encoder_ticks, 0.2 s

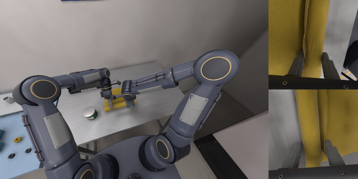R joints -2 22 34 122 -52 51 -21, 383 -82 31, 27 -1 -96, 96 1 27, 46. L joints -13 49 14 81 -10 92 -53, 390 37 29, -58 0 -81, -81 -1 58, 33. Torso joints 429. Base. Camera 45 -23 578, 61 -19 -77, -29 -96 0
2024,2300,2435,3438,1454,2626,1812,46,1896,2606,2204,2967,1938,3094,1443,33,429,0,0,2048

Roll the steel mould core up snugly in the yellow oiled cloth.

1917,2267,2342,3532,1269,2531,2010,24,1898,2607,2206,2968,1940,3091,1439,48,429,0,0,2048
